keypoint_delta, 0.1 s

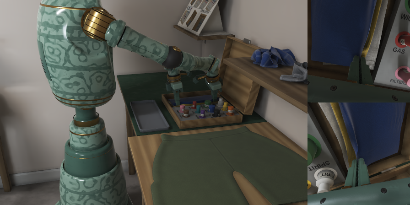R 311 586 1472, 18 95 25, -21 -21 96, 2. L 115 591 1435, 14 99 2, 21 -1 -98, 2. Base. Camera 630, 0 38 92, 100 1 0

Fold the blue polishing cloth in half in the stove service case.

R502504493499498504501500496 L501504493501499495499499503 B500500500
